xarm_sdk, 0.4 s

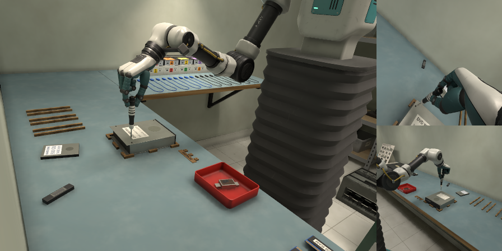R 571 -271 967, 14 2 -99, 99 5 15, 2, tips 22 37 124, 18 63 126, 6 45 63, -10 43 56, -21 38 54. Base. Camera 968 363 1226, -65 -65 -40, -73 67 9
arm.set_servo_cartesian([570.7, -270.7, 967.4, 171.7, -1.0, 92.8])
arm.set_gripper_position(19)
arm.move_thumb(21.9, 36.9, 124.0)
arm.move_index(18.1, 62.9, 125.9)
arm.move_middle(6.5, 45.1, 62.5)
arm.move_ring(-9.8, 43.0, 55.8)
arm.move_little(-20.8, 38.4, 54.4)
base.move(0.0, 0.0, 0.0)

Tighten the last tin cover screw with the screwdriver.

arm.set_servo_cartesian([576.7, -271.1, 968.3, 172.2, -1.3, 136.4])
arm.set_gripper_position(0)
arm.move_thumb(22.2, 58.3, 115.2)
arm.move_index(20.1, 39.5, 116.6)
arm.move_middle(6.5, 44.4, 63.3)
arm.move_ring(-10.0, 43.0, 55.5)
arm.move_little(-19.9, 38.7, 54.3)
